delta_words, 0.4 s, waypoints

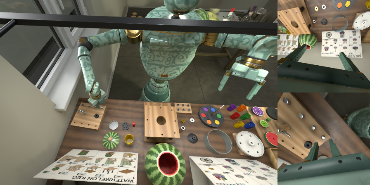R -261 788 427, 1 100 -1, 62 0 78, 36. L 441 456 317, -19 87 -46, 92 -1 -39, 110. Base. Camera 877, 1 83 56, 100 -1 0

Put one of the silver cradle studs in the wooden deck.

R left 4 down 42 away 2 tipaway 0 L right 0 B500500500
